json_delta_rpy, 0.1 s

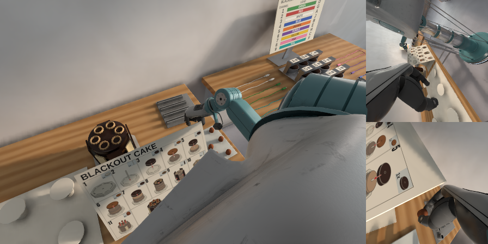R 334 -421 1000, -1 -1 -100, 95 30 -1, 7, tips 16 32 124, 15 63 125, 7 44 64. L 289 502 1122, 48 -10 -87, 17 98 -2, 24, tips 15 -20 124, 15 -74 126, 7 -43 74. Base. Head -48 52. Camera 65 -56 1609, 41 -46 -79, -74 -67 0

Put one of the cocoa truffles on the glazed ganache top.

{"right": {"position": {"x": 10.5, "y": 14.4, "z": 14.4}, "rotation": {"roll": 0.2, "pitch": 0.0, "yaw": -1.1}, "grip": 0.00}}
